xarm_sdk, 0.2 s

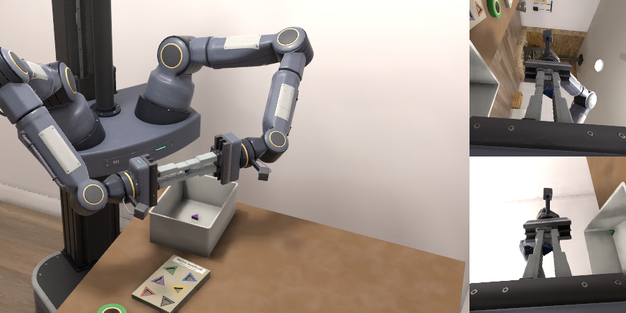R 508 -88 202, 8 100 0, 0 0 -100, 16. L 508 -64 202, -8 -100 0, 0 0 100, 15. Camera 1614 -836 1077, -66 54 -53, 60 80 6
right.set_servo_cartesian([508.2, -87.6, 201.6, -90.0, 0.0, -4.5])
right.set_gripper_position(120)
left.set_servo_cartesian([508.4, -63.5, 201.7, 90.0, -0.1, -4.5])
left.set_gripper_position(114)

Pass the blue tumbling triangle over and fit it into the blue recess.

right.set_servo_cartesian([507.9, -87.6, 201.8, -90.0, 0.0, -4.5])
right.set_gripper_position(0)
left.set_servo_cartesian([508.6, -64.9, 201.9, 90.0, -0.1, -4.5])
left.set_gripper_position(191)
